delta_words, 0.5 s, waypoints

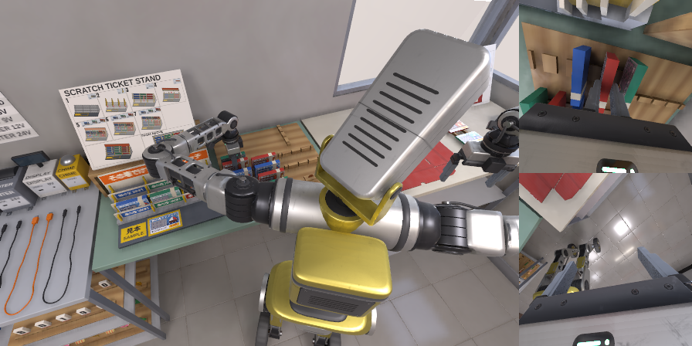R 575 575 466, 0 100 0, 98 0 -20, 110. L -134 766 746, 0 100 0, -30 0 95, 17. Base. Camera 852, -2 75 66, 100 3 0

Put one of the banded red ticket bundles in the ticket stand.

R right 0 L left 19 up 88 near 63 tipaway 0 close 17
